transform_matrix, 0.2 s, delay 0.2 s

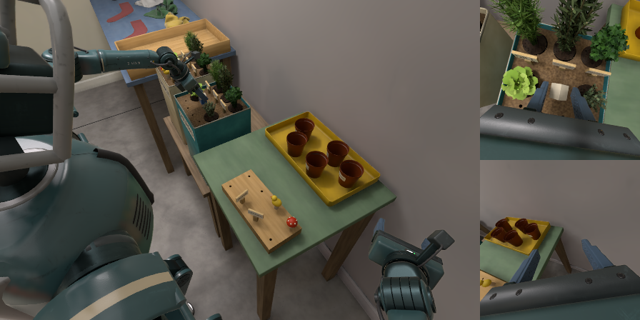R 557 -341 204, 81 30 -50, 34 -94 -2, 82. L 547 472 137, 47 -8 -88, -19 -98 -1, 44. Base. Camera 136 -352 770, 37 54 -75, 79 -61 -5
right matrix: 0.474 0.338 0.813 0.557 0.152 -0.941 0.302 -0.341 0.867 -0.019 -0.498 0.204; gripper: 0.082
left matrix: 0.863 -0.188 0.469 0.547 -0.170 -0.982 -0.081 0.472 0.476 -0.010 -0.879 0.137; gripper: 0.044
base: 0.000 0.000 0.000

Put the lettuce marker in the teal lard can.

right matrix: 0.474 0.338 0.813 0.557 0.152 -0.941 0.302 -0.342 0.867 -0.019 -0.497 0.204
left matrix: 0.878 -0.142 0.456 0.539 -0.125 -0.990 -0.066 0.441 0.461 0.001 -0.887 0.202
